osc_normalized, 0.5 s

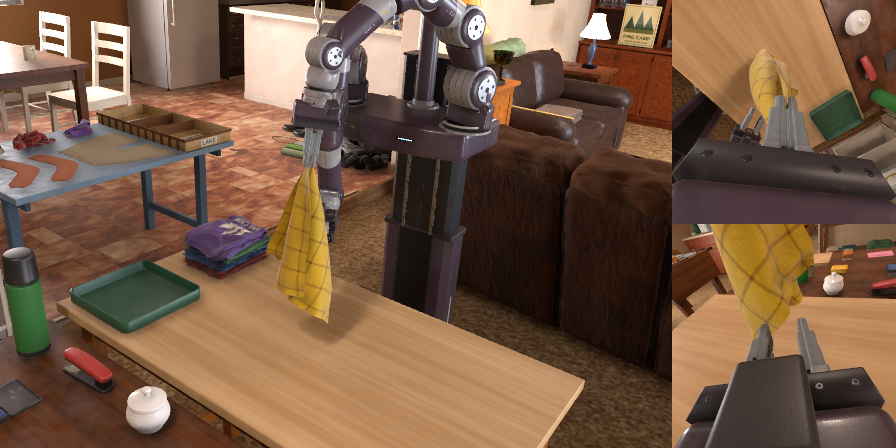R 385 -46 1011, 90 39 -21, 39 -92 -3, 33. L 518 49 1279, 14 -4 -99, 70 -71 12, 2. Base. Camera 1546 858 1711, -75 -53 -40, -60 80 5

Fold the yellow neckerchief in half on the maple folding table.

[0.000, 0.000, 0.000, 0.000, 0.000, 0.000, 0.31, 0.000, 0.000, 0.000, 0.000, 0.000, 0.000, 1.00, 0.000, 0.000, 0.000]
